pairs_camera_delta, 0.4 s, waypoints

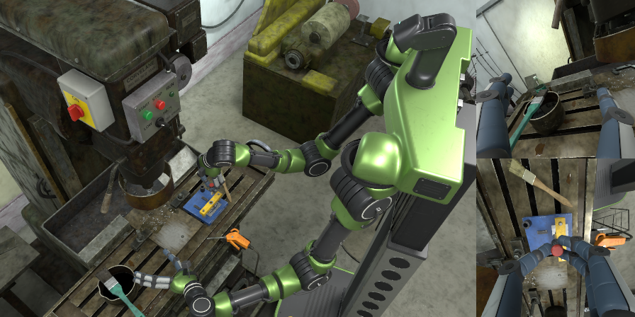R -100 101 1520, 2 66 75, 82 42 -39, 7, tips 0 -13 145, 12 12 146, -12 9 146. L -266 332 1288, -88 -37 31, 43 -31 85, 126, tips 0 75 145, 12 -74 147, -12 -74 147. Base. Camera 1355, 1 -64 -77

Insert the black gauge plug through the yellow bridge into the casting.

R: position x=+8 y=+9 z=-6 rotation rx=-0.1 ry=+0.2 rz=-0.1 grip=-7 thumb thumb_x=+0 thumb_y=+12 thumb_z=-5 index index_x=+0 index_y=-12 index_z=-5 middle middle_x=+0 middle_y=-10 middle_z=-4 | L: position x=-1 y=+0 z=+1 thumb thumb_x=+0 thumb_y=+0 thumb_z=+0 | base forward=+0 left=+0 turn_left=+0.0
